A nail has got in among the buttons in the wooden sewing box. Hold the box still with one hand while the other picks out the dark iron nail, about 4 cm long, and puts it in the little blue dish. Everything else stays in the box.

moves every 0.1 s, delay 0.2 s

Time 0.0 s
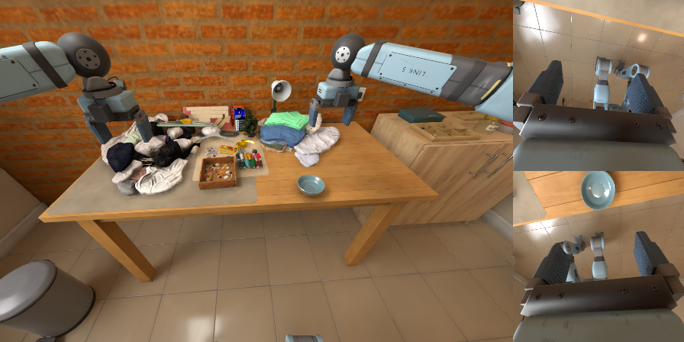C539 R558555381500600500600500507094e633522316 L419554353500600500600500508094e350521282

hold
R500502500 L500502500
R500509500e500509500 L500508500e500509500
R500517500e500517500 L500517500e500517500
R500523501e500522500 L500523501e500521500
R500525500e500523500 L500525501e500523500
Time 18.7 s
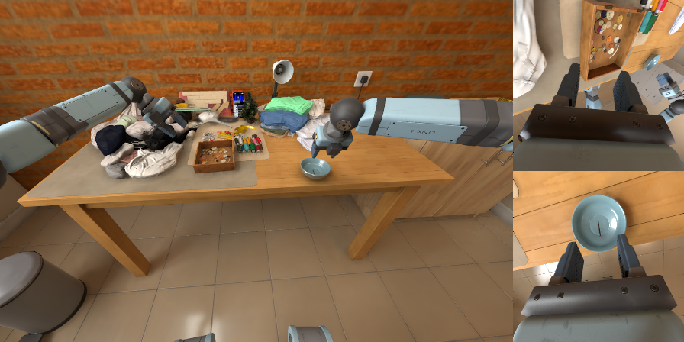C539 R557580377500591542600500500051e644527308 L430574406558581507580441510050e376544307

done
